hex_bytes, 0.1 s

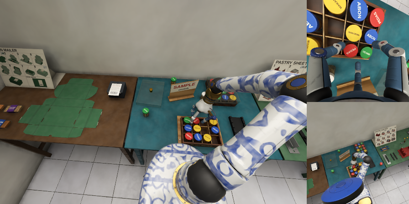R 259 694 370, -21 95 -22, -93 -13 35, 73, tips 0 -43 146, 40 23 147, -37 22 147. Base. Camera 795, 0 81 58, 100 0 0

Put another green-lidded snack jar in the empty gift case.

7DE8637297CE81086C819800800800800800800800800800800800800
